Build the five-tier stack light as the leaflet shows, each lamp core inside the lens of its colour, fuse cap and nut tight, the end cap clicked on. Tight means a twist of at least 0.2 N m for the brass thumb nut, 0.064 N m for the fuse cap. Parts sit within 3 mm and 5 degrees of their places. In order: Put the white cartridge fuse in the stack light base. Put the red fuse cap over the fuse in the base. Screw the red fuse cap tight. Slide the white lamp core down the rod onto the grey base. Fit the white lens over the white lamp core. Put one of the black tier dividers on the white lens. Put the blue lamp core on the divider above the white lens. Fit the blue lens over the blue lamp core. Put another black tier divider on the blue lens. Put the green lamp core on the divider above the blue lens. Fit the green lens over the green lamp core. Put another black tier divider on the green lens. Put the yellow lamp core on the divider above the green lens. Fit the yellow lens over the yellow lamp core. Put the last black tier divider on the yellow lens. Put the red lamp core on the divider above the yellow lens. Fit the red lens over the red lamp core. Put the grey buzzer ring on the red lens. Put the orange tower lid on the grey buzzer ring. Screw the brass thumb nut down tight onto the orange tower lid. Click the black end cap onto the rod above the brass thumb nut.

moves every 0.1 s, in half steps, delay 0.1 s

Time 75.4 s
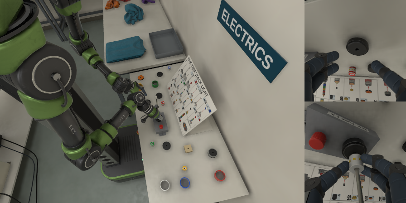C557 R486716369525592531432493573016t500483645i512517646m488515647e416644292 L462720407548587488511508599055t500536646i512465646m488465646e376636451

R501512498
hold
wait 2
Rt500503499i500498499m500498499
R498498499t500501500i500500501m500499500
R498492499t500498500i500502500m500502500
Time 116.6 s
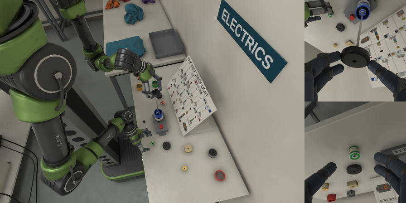C557 R469720328546589505503492600064t500459645i512540647m488540646e408636272 L487656369534588465559509580041t500530645i512469647m488474646e401647426

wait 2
Rt500508500i500492500m500492500 L498506504
Rt500512500i500488500m500488500 L497512503498500499500
R503502499t500512500i500488500m500488500 L497518501
R507506499t500512500i500488500m500488500 L497520501
R509510500t500503500i500497500m500498500 L499520502
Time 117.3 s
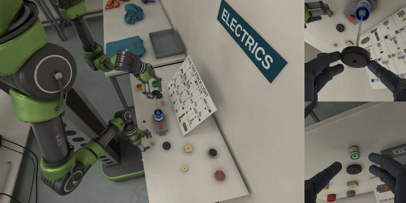C557 R470721328546589505503492600040t500471645i512528647m488528647e407636273 L486659370534587465559509580041t500530645i512469647m488474646e400646428

R511512501t500502500i500497500m500498500 L499524502
R511512501t500501500i500498500m500499500 L499538502
R511512501t500504499i500496499m500496499 L499556502
R506514501t500501500i500499500m500499500 L499586502
R506514501t500503499i500497499m500498499 L497610501
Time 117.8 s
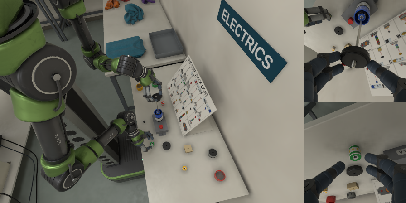C557 R472723328546589505503492600032t500475645i512523646m488525646e406637276 L487669370534587465559509580041t500529645i512468647m488474646e397646430

R504514500t500501500i500499500m500498500 L497628501
R504516500t500502500i500498500 L497632501
R502516501 L497618501
R502516501t500499501i500501501m500501501 L499598502
R502516501i500501500m500500501 L499570502
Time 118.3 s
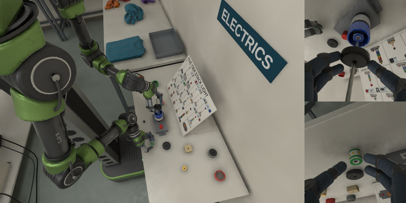C557 R473727328546589505503493600029t500477645i512522647m488523646e406638278 L486695370534587465559509580041t500529645i512468647m488474646e393645433

R502516501 L497550501
R500516500m500499500 L497530501
R500514500 L499520502
R500510500 L499510502
hold
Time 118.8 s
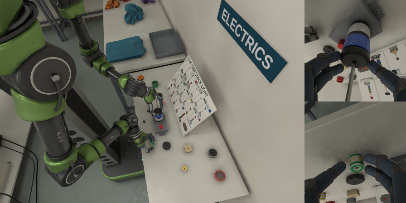C557 R474730328546589505503492600030t500475646i512523646m488523647e407638279 L486703370534587465559509580041t500529645i512468647m488474646e394645433

hold
hold
Rt500505500i500496500m500495500 Lt500499500
Li500501500
Rt500505500i500496500m500494500 Lt500501500i500499500m500499500
Rt500506500i500495500m500494500 Lt500502500i500498500m500498500
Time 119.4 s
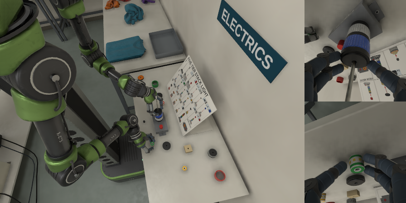C557 R474731328546589505503492600023t500479646i512520646m488519647e407638279 L486703370534587465559509580042t500530645i512468647m488474646e394645433

Rt500505500m500494500 L500494500t500504500i500497500m500496500
Rt500506500i500495500m500494500 L497486501t500505500i500496500m500495500
Rt500503499i500499500m500498499 L490478507t500506500i500496500m500492500
R499496502t500505498i500497499m500496498 L478472514i500498500m500494501
R499480502500498500500t500505497 L469468519m500495501
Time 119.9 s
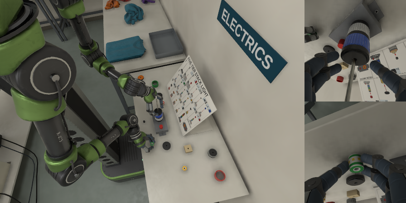C557 R474730328546589505503492600017t500482646i512518647m488516647e407638279 L486700371534587465559509580053t500536645i512464647m488467646e392645435

R504460506t500507497i500494498m500494498 L464468525
R515432520500496504500 L466472537500498500500
R532414536501494507500 L468478551500496500500
R546400548499488511500 L474490572500490500500
R556396550499484513500 L479502589502482501500
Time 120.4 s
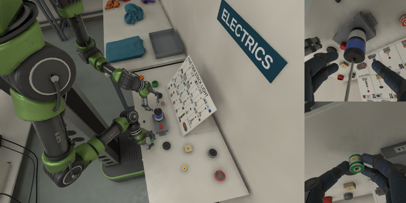C557 R477718332543590507500492600016t500483645i512518647m488515647e405639281 L479694378535587465558509581056t500537645i512463647m488464647e384641441

R562394548499480513500 L486512603504474502500
R562392546500478513500 L490518610504466500500
R561390541499474511500 L491524610504464500500
R558388537498470508500 L494528609506462501500
R550384536498466504500 L496532610505462502500
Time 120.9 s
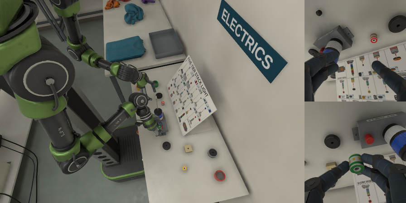C557 R490695342532594513484492598016t500483645i512518647m488515647e408643293 L476698401540588475540508592056t500537645i512463647m488464647e371637440

R539382535500464500500 L497534608505460502500
R520380538502462496500 L497538608505460502500
R502380543503460493500 L498540607505462502500
R479390550504458491500 L498544605505462502500
R462404555504458491500 L497546604505464504500
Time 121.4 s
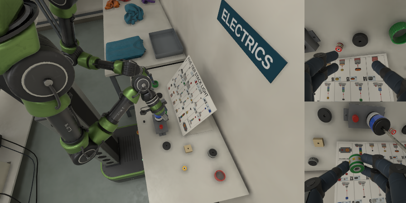C557 R496672350529593521460491591016t500483645i512518647m488515647e413645298 L476705423543589488514506599056t500537645i512463647m488464647e366637429

R449428563504458491500 L497550598505468504500
R450448567505460494500 L497552589504476502500
R461470566503470497500 L497550569504484502500
R477486560503480499500 L496542551
R491496540 L497526530502496501500
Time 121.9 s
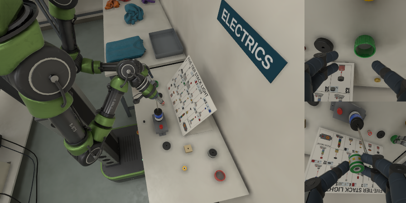C557 R486656365526591532434492575016t500483645i512518647m488515647e419645298 L475717444543590500492504600056t500537645i512463647m488464647e372640415

hold
R498500505t500506499i500493498
hold
hold
hold
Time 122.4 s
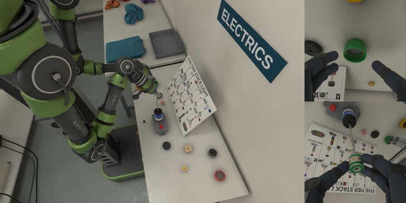C557 R485656369525591533432492573016t500483646i512517647m488515647e420646299 L475719447542591501491503600056t500537645i512463647m488464647e373640414

hold
hold
R503500499
hold
hold
hold
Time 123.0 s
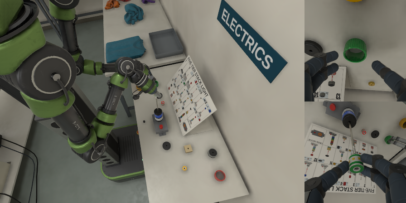C557 R486656369525591533432492573016t500483646i512517647m488515647e420646299 L475719447542591501491503600056t500537645i512463647m488464647e373640414

R499506502495500502500
R499512502491500505500 L500500500500498500500
R501516503
R500520500
R500520500
R499524497
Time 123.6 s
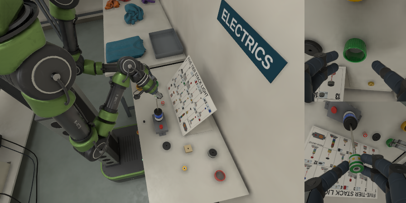C557 R486659369523593530432493573016t500483646i512517647m488515647e421646301 L475719447542591501490503599056t500537645i512463647m488464647e373640414

R498534499
R498548499501500498500
R498576499
R498602499502500496500 L500500500
R499620497 L506506501
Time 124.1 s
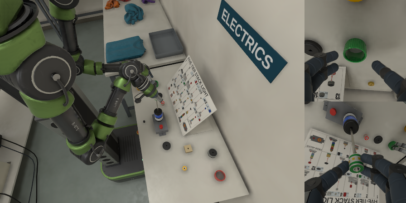C557 R486670369523593530432494573016t500483646i512517647m488514647e418645295 L475719447542591501490503599056t500537645i512463647m488464647e373640414

R499624497 L513516500
R498610499503500499500m500497499 L517524501
R498590499 L515532500
R500564500 L513534501
R500544500 L509534500
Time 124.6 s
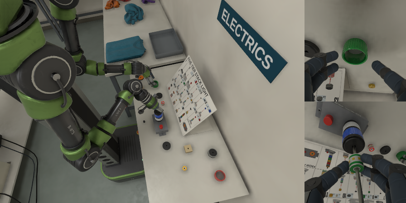C557 R486694369524592531432494573016t500483646i512517647m488514647e416644291 L478724447542591501490503599056t500537645i512463647m488464647e377642415

R498528499 L503532499
R498518499 L501526498
L500516500
hold
L498502499500502500500
